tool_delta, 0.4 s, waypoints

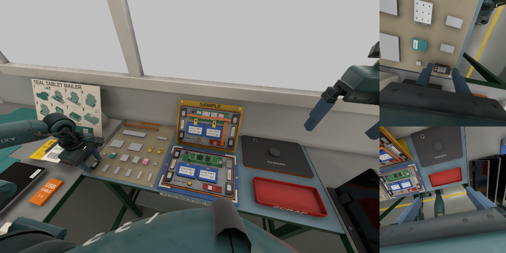R 324 208 214, 0 100 0, 98 0 -21, 110. L -385 490 303, 0 100 0, -21 0 -98, 48. Base. Head 12 43. Camera 1266, 0 69 73, 100 0 0

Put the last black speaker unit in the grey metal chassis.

L500500500500500501487 B500500500
